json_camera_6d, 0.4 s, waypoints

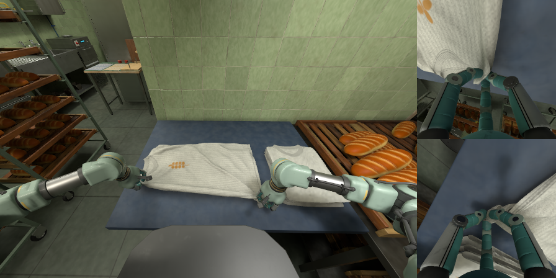R 255 284 617, 0 74 67, -17 -66 73, 4, tips 0 -6 147, 8 8 146, -10 7 146. L -329 209 666, 0 50 87, 42 79 -45, 1, tips 0 4 147, 13 -8 147, -4 -5 149. Base. Head 0 42. Camera 652, 0 -74 -67
{"right": {"position": [0.255, 0.284, 0.617], "rotation": [-0.985, 0.114, -0.129, -0.172, -0.662, 0.729], "gripper": 0.004, "thumb": [0.000, -0.006, 0.147], "index": [0.008, 0.008, 0.146], "middle": [-0.010, 0.007, 0.146]}, "left": {"position": [-0.329, 0.209, 0.666], "rotation": [0.909, -0.363, 0.206, 0.418, 0.788, -0.452], "gripper": 0.001, "thumb": [0.000, 0.004, 0.147], "index": [0.013, -0.008, 0.147], "middle": [-0.004, -0.005, 0.149]}, "base": [0.000, 0.000, 0.000], "head": [0.000, 0.735]}

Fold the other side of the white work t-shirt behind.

{"right": {"position": [0.255, 0.283, 0.616], "rotation": [-0.985, 0.114, -0.128, -0.172, -0.662, 0.730], "gripper": 0.023, "thumb": [0.000, -0.027, 0.146], "index": [0.026, 0.015, 0.147], "middle": [-0.026, 0.015, 0.146]}, "left": {"position": [-0.328, 0.208, 0.666], "rotation": [0.909, -0.363, 0.206, 0.418, 0.788, -0.452], "gripper": 0.017, "thumb": [0.000, -0.015, 0.136], "index": [-0.008, 0.005, 0.133], "middle": [0.021, 0.012, 0.129]}, "base": [0.000, 0.000, 0.000], "head": [0.000, 0.735]}
